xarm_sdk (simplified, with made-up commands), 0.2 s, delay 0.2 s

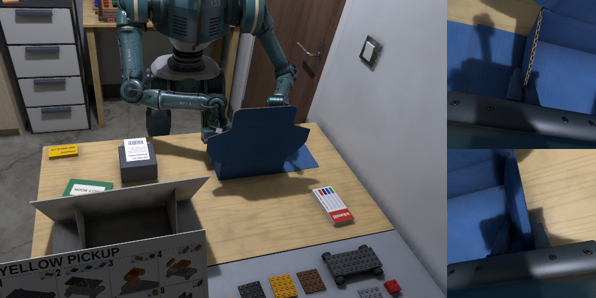R 461 42 29, 36 1 -93, 4 -100 0, 30. L 459 272 18, 43 2 -90, 4 -100 0, 3. Base. Camera 1380 -254 926, -71 24 -66, 22 97 12
right.set_servo_cartesian([461.3, 42.5, 29.0, 179.8, -21.4, 2.6])
right.set_gripper_position(232)
left.set_servo_cartesian([459.2, 271.9, 18.0, -179.8, -25.3, 2.5])
left.set_gripper_position(21)
base.move(0.0, 0.0, 0.0)

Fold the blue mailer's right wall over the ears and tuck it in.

right.set_servo_cartesian([462.6, 35.5, 27.8, 179.5, -21.3, 2.6])
right.set_gripper_position(62)
left.set_servo_cartesian([456.9, 271.3, 1.1, -179.3, -24.8, 2.3])
left.set_gripper_position(2)
base.move(-0.2, 0.0, 0.0)
